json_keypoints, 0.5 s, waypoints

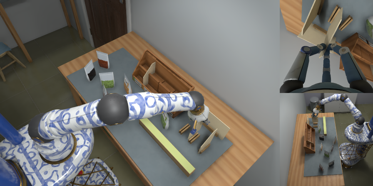R 630 -333 200, 42 -5 -91, 7 100 -3, 0, tips 0 -9 146, 6 4 146, -4 3 146. Base. Camera 65 -529 1078, 41 45 -79, 74 -67 0
{"arm": {"points": [580.0, -326.8, 309.2, 629.4, -343.0, 200.5, 630.7, -323.0, 200.0], "thumb": [0.0, -9.5, 146.0], "index": [5.8, 3.5, 145.8], "middle": [-4.4, 3.5, 145.9]}, "base": [0.0, 0.0, 0.000]}

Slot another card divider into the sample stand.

{"arm": {"points": [603.9, -160.4, 415.4, 645.5, -187.5, 303.6, 650.0, -140.5, 303.9], "thumb": [0.0, 13.3, 131.5], "index": [-21.3, -12.1, 121.8], "middle": [23.8, -13.3, 121.5]}, "base": [-0.1, -0.1, 0.000]}
